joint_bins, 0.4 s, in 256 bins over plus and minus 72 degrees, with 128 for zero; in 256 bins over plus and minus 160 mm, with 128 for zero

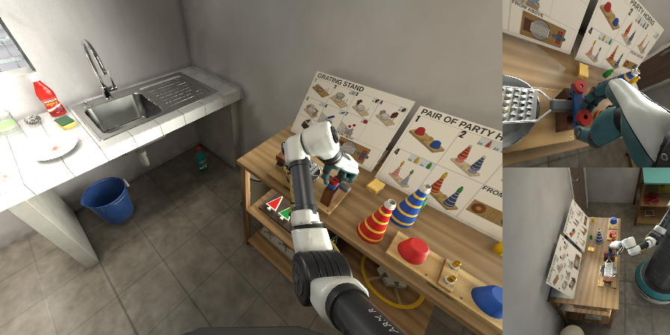R joints 40 -7 76 -43 -102 66, 563 -274 136, 0 0 -100, 25 -97 0, 30, tips 15 22 124, 23 66 125, 7 68 126, -9 40 61, -21 39 55. Torso joints 352. Base. Head -1 43. Camera 93 -3 657, 71 -1 -70, -1 -100 0

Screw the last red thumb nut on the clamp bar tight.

115 142 159 178 143 56 89 128 129 128 128 129 128 127 128 128 127 128 131 128 128 130 128 128 128 128 128 128
